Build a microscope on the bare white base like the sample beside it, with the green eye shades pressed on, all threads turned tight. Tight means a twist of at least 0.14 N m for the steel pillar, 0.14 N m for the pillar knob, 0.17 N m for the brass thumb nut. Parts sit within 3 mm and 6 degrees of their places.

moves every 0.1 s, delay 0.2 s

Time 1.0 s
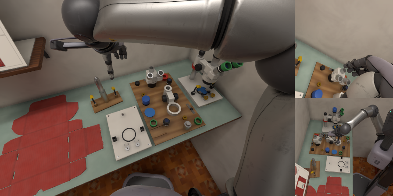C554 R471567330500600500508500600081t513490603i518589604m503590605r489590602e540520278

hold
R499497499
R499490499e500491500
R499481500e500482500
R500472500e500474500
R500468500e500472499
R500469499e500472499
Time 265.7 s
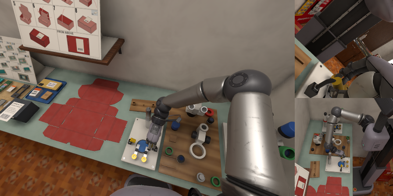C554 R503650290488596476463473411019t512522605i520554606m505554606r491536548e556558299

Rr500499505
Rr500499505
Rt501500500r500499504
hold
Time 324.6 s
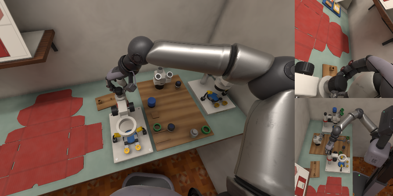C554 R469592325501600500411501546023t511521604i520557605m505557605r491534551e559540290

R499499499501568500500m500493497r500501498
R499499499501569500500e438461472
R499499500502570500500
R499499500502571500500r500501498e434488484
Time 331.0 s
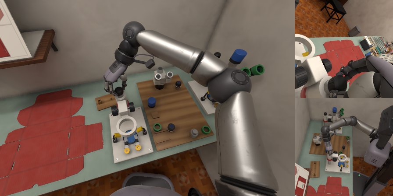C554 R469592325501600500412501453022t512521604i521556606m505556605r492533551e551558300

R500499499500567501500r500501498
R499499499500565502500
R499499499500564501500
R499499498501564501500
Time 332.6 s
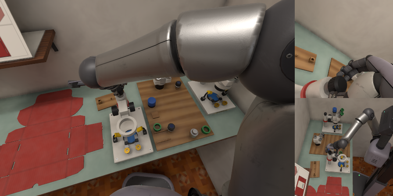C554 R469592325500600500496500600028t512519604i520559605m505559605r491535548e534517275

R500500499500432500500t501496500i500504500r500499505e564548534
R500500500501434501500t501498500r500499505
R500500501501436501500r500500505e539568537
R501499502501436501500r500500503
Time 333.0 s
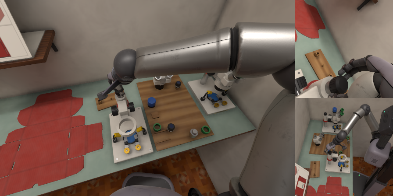C554 R469592324501600499425501566036t512515604i520564605m505564605r492534552e555530285

R501500501500435500500t500506500i500495500m500496500r500500502
R500500500500433500500t500505500e484554528
R499500499500431501500t500505500i500495500m500496500
R498499499500429501500t500504500i500495500m500496500
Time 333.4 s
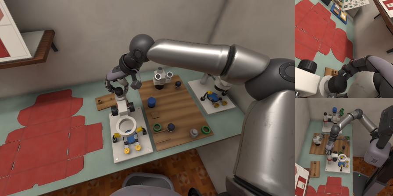C554 R469592325501600499400501508032t512517604i520562605m505562605r492534555e560547294

R499499499500453502500t500504500i500495500m500496500
R499499498501497501500t500501500i499500500m500501500e499503501
R500499498501538500500t500506498i499497499m500499499e530489490
R501499498501560500500t501513496i499495498m500496498r500500498
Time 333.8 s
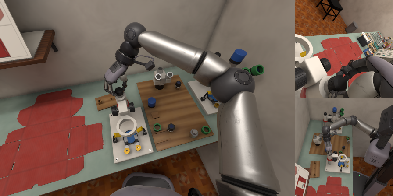C554 R470592324500600499416500445025t513520605i520558606m505558605r492534555e549559300

R500499498500567501500t503517495i499491498m500493498
R499499498500566501500r500500497e520448472
R498499498500565501500m500493498
R498499498500563501500i499491498r500500498
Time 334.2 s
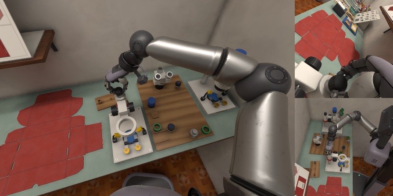C554 R469592325501600500401501515023t511522604i520558605m505558604r492534553e560547294

R498499498501564501500r500500498
R498499499501566500500r500500498e448438459
R499499499501568500500
R499499500501570500500t505516496r500501498e433467469
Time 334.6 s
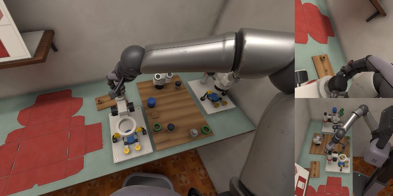C554 R469592324500600499438501578023t510522604i520557605m505557604r492534551e550524281

R499499500502570500500
R499499500502571499500
R498499500501565499500r500501498e442505494
R498499500501545499500
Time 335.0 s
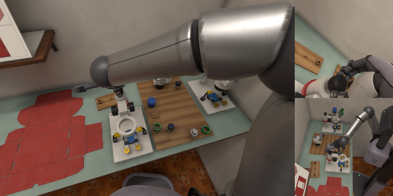C554 R470592325499600499514501599023t511522604i520557605m505557604r492535549e529516272

hold
R499499500500508500500
R499499500500503500500
hold
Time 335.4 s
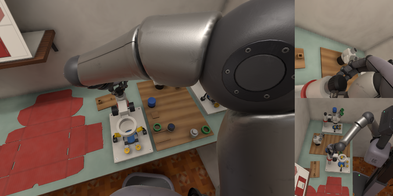C554 R469592325500600500551500586023t511522604i520557605m505557605r491536547e519518272

Rt506516495
Rt506515496
R499499501500485499500t503507498i499496499m500497499
R499499501500463499500t499500500i500501500m500501500e532496504
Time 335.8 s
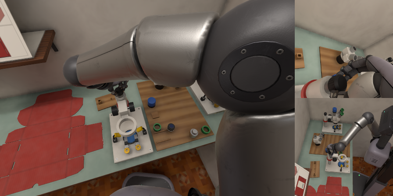C554 R469592325499600500552500585023t512522604i520557605m505557605r491536547e519518272

R499499501500444500500t499499500i500502500m500502500
R499499500500434500500t499498500i500503500m500503500e563504515
R500500499500431500500t499497500i500504500m500504500
R500500499500430500500t499495500i500505500m500505500r500499502
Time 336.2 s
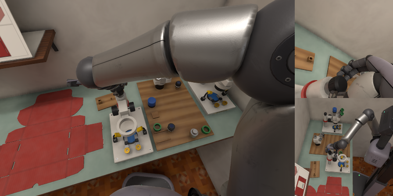C554 R469592325500600500502500600027t512519604i520559605m505559605r491536547e533517274

R500500499500431500500t500495500m500503500r500499504e565542532
R500499500501433500500t501497500r500500505e558558538
R501499501501435501500m500501501r500499505
R501500502501436501500r500499504
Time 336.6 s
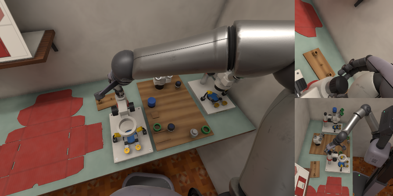C554 R469592324501600499429501570036t512515604i520564605m505563605r492535551e554529284

R501500501501436501500t501506500i500495500m500496500r500499504e508564531
R500500500501434500500t500505500m500495500r500500502
R499500500500431500500t500505500i500494500m500495500r500500501
R499499499500430501500t500504500i500494500m500495500e457536523
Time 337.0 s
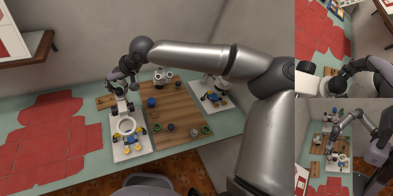C554 R469592325501600500400501504030t513518604i520561606m505561605r492534555e559550295

R498499499500443501500t500504500i500499500m500495500
R499500498500484501500t500501500m500497500
R500500498501526500500t500505499i499496499m500498499
R501500498501555500500t500512497i499493498m500496498r500500498e540477484
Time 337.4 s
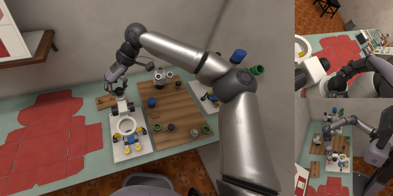C554 R469592325500600500417500444025t513520605i520559606m505557606r492534555e549559301

R501499498500566500500t501518495i499490498m500494497
R500499499500567501500m500493497r500500497e525455474
R499499499500565501500t503516495i498490497m500491497
R498499498501564502500i498490497r500500498
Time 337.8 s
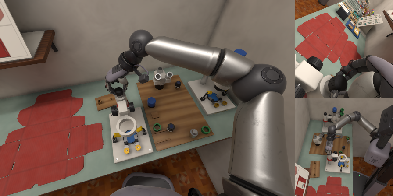C554 R469593325502600500400502509022t511522604i521557606m505557605r492534553e559549295

R498499498501563501500r500500498
R499499499500565501500t504517496m500492498r500500498
R499499499500567501500
R499499500501570501500m500492497r500500498e434461466
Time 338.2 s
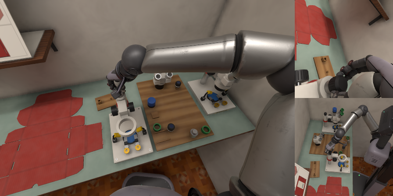C554 R469592324501600499433501574022t511522604i520557605m505557605r492534551e552526282

R500499500501571500500
R499499500501571500500
R499499500501568499500t504515496i499492498m500494498r500501499e439503491
R499499499501533499500t501506498i499497499m500497499r500500499
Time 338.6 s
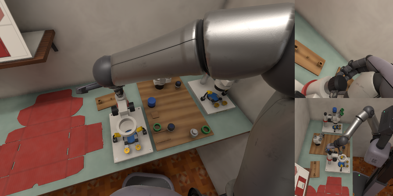C554 R470592325500600499508501600022t512521605i520557605m505556605r492534549e530516272

R499499500500489500500t499500500i500501500m500501500r500500501e513502506
R500499500500453500500t500498500i500502500m500502500
R500499499500436500500t500498500i500503500m500503500r500500501e561506516
R500500498500431500500t500497500i500505500m500504500
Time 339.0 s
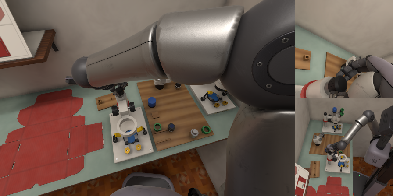C554 R470592325500600500517500599026t511519605i520558605m505558605r492534549e529516273

R499500498500430500500t500495500i500505500m500506500r500500502e568531529
R500500499500432500500t501496500i500504500r500500504e564546535
R500500500501434501500r500500505e555560538
R500500501501436501500
